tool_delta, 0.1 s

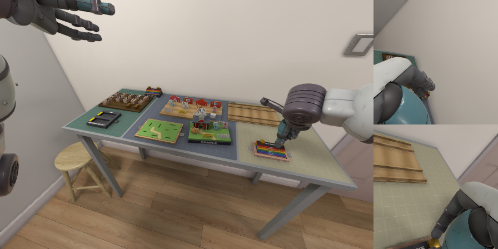R 391 405 400, -2 100 0, 84 1 55, 6, tips 21 39 153, 24 76 155, 9 54 84. L -227 8 443, 72 21 67, 69 -33 -64, 119, tips 21 14 152, 30 -130 154, 6 -130 154. Base. Camera 454, 0 62 79, 100 0 0

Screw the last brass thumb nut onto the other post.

R501500499498498550494t501504499i501497499m500500500 L500500500500500500500t500500500 B500500500
